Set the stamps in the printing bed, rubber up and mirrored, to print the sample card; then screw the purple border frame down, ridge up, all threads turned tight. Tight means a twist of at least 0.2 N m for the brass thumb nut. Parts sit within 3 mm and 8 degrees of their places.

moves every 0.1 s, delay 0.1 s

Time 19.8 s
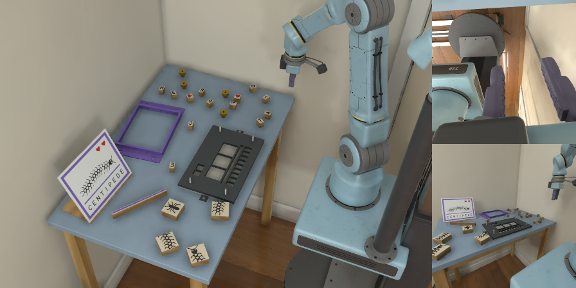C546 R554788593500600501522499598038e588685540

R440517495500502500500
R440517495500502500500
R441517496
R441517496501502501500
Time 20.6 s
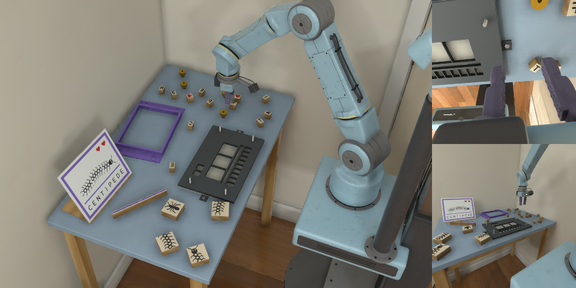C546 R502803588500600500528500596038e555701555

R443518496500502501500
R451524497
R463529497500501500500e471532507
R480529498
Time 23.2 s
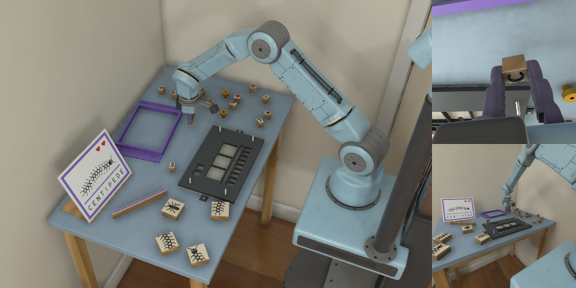C546 R474823587500600501516499599023e533722561

R548492476499464500500
R552498473499460500500
R552499473500460500500
R553500472500460499500
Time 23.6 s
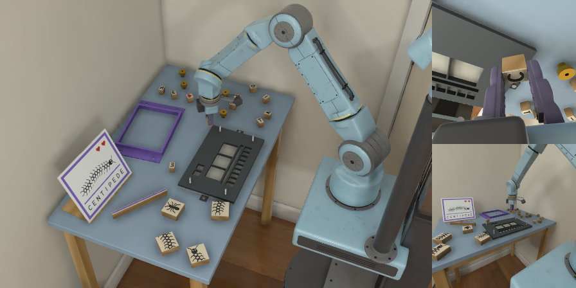C546 R493817577499600500467500594023e548708560

R553500473499460499500
R549500475499462500500
R544502478499467500500
R530507484500477500500
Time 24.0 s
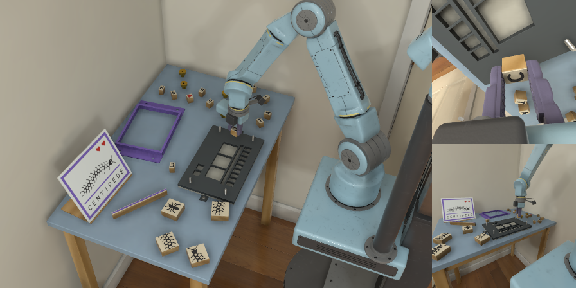C546 R515817566499600500419499559023e561699558

R518511491500487500500
R507508496499494500500
R502503499
hold
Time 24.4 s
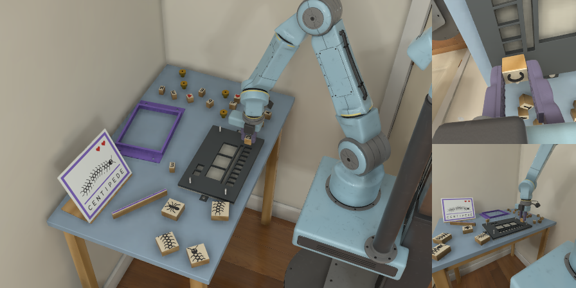C546 R524821561499600500408499538023e563698557

hold
hold
R499509501
R499518501501500500500
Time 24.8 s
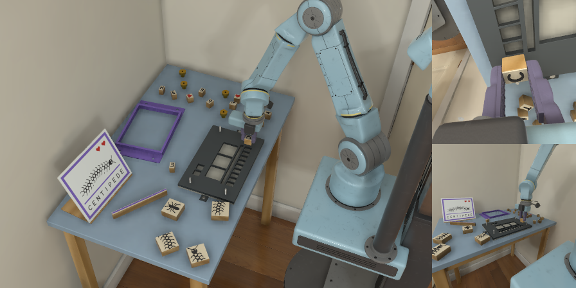C546 R524821561499600499408499538023e564698558

R499518501
R500512500
R501510500
R500510500
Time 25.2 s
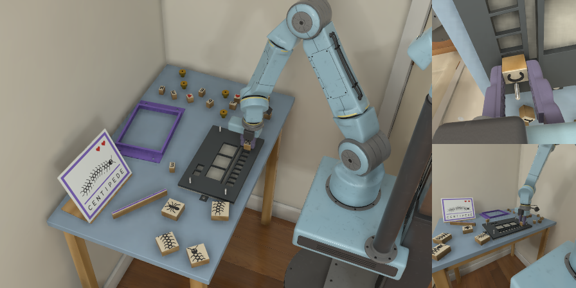C546 R524828561499600500408499538023e557702559

hold
R500502500
hold
hold
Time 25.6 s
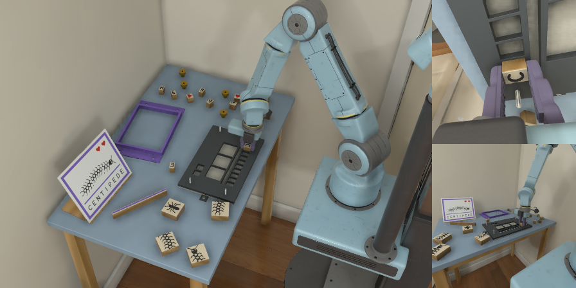C546 R524830561499600500408499538023e555704559

R500500501500500500510
R500500501500500500505
R500500500
hold
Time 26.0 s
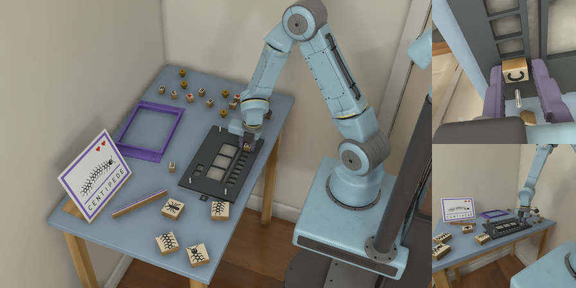C546 R524830561499600500408499538028e555704559

R500498500
R501488500
R498478498500502500505
R481478493500511500500
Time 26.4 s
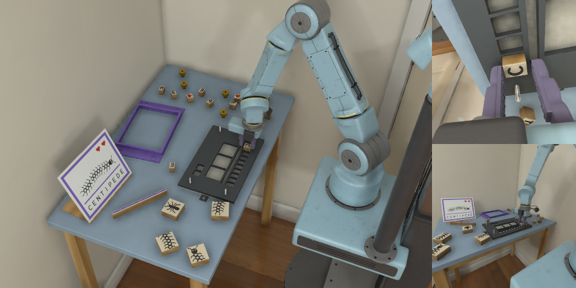C546 R524827561499600500408499539028e557702559

R461484487500521499500
R446492482500528499500
R442498480500532500500
R438501479500533500500
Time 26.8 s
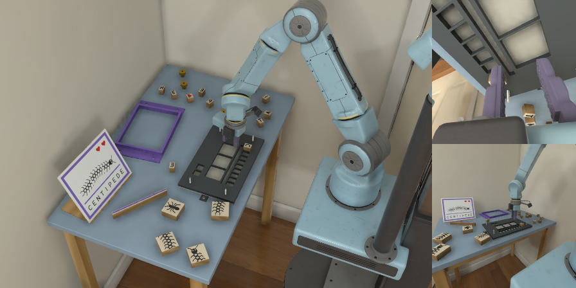C546 R507821555500600500425500566033e554701553

R439502479501533500500
R440502479501533500500
R439501478500533501500e465522480
R443501480500531501500e468523481
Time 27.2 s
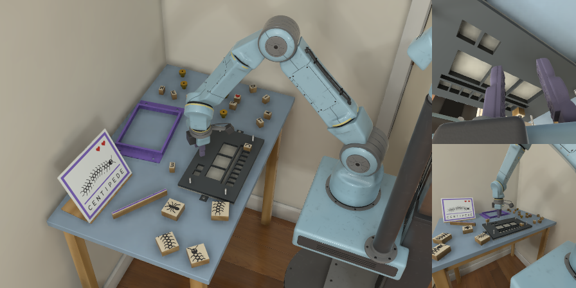C546 R480821545500600500467500594033e537709544

R448502483501528500500e470524480
R461507486501521500500
R476510492500513501500
R490507497
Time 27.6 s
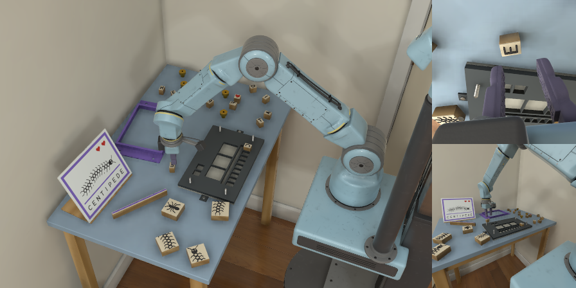C546 R461823539500600500503500600033e524719536

R497503500500501500500
hold
hold
R500507500
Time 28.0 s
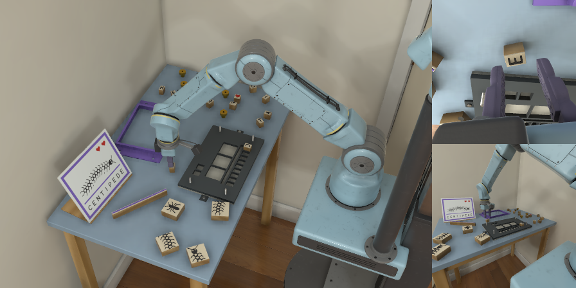C546 R459825538500600500506500600033e522722536

R501514500
R501517501
R500514501500499501467
R500509501
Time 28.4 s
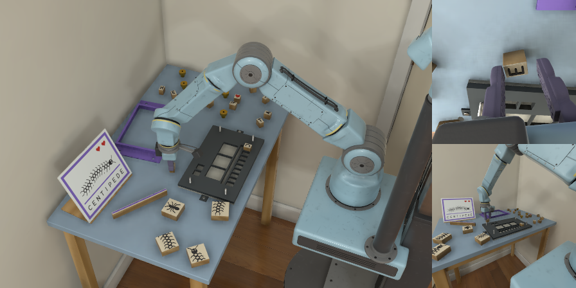C546 R459830538500600500505500600033e520724536

R500503500500500500500
hold
hold
hold
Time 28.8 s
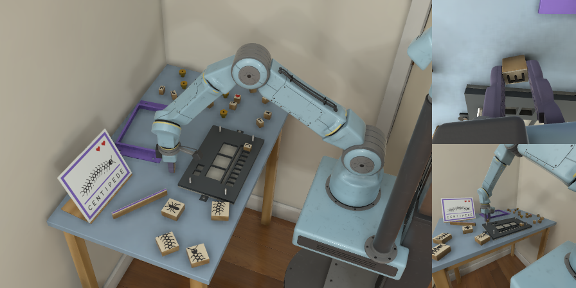C546 R459832538499600500505500600023e519725536

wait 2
R500498500
R500487500
R503475501500499500500
R517469505500491500500
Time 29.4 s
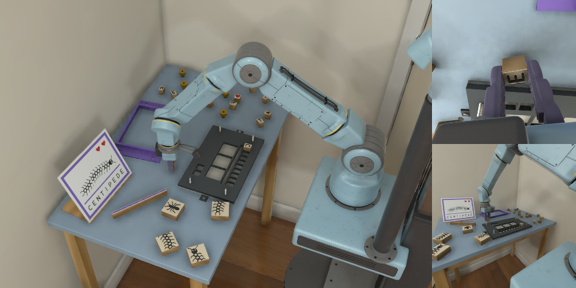C546 R459828539499600500505500600023e520724536

R533472510500481500500
R548482514500473500500
R557493516500468499500
R561499517499466499500
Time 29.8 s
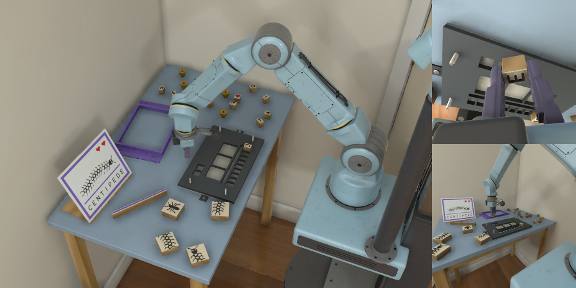C546 R475818543499600500474499596023e532712540

R561500517499466500500
R561500517500466500500
R560499517500467500500
R558500516500468499500
